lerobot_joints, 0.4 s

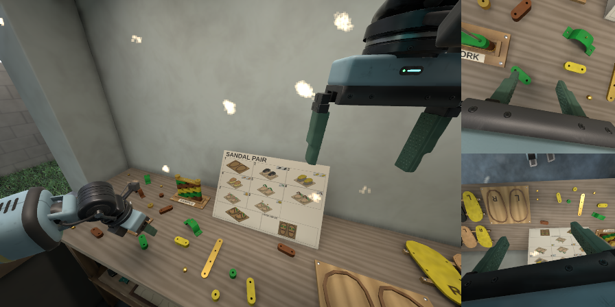R joints 148 28 -78 91 -57 115 -107, 412 -129 452, 0 0 -100, 0 100 0, 110. L joints 92 73 -74 117 -111 69 34, 501 361 98, 38 -7 -92, -19 -98 0, 66. Torso joints 428. Base. Camera 193 15 549, 89 15 -43, 16 -99 0
{"right_j1.pos": 147.7, "right_j2.pos": 28.0, "right_j3.pos": -77.9, "right_j4.pos": 90.9, "right_j5.pos": -57.1, "right_j6.pos": 114.9, "right_j7.pos": -106.5, "right_grip.pos": 100, "left_j1.pos": 92.2, "left_j2.pos": 73.2, "left_j3.pos": -73.7, "left_j4.pos": 116.7, "left_j5.pos": -110.7, "left_j6.pos": 69.2, "left_j7.pos": 34.4, "left_grip.pos": 60, "t1.pos": 427.7, "forward.pos": 0.0, "left.pos": 0.0, "turn_left.pos": 0.0}

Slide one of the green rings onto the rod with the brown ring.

{"right_j1.pos": 147.9, "right_j2.pos": 28.0, "right_j3.pos": -77.8, "right_j4.pos": 90.7, "right_j5.pos": -57.1, "right_j6.pos": 115.1, "right_j7.pos": -106.6, "right_grip.pos": 100, "left_j1.pos": 94.3, "left_j2.pos": 59.6, "left_j3.pos": -75.8, "left_j4.pos": 126.4, "left_j5.pos": -118.6, "left_j6.pos": 80.2, "left_j7.pos": 55.5, "left_grip.pos": 60, "t1.pos": 426.4, "forward.pos": 0.0, "left.pos": 0.1, "turn_left.pos": 0.0}
